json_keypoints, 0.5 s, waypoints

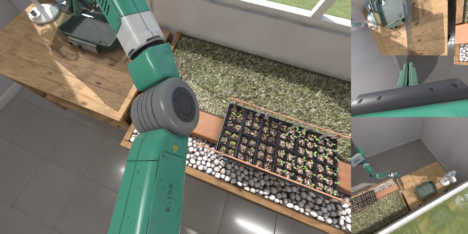R 541 436 460, 0 57 -82, 0 -82 -57, 2. Base. Camera 252 20 723, 34 13 -93, 37 -93 0
{"arm": {"points": [541.2, 367.7, 558.9, 541.3, 445.2, 466.6, 541.3, 427.3, 454.2]}, "base": [0.0, 0.0, 0.000]}

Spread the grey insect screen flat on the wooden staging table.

{"arm": {"points": [541.1, 368.4, 559.3, 541.3, 447.4, 468.1, 541.2, 426.6, 453.6]}, "base": [0.0, 67.4, 0.002]}
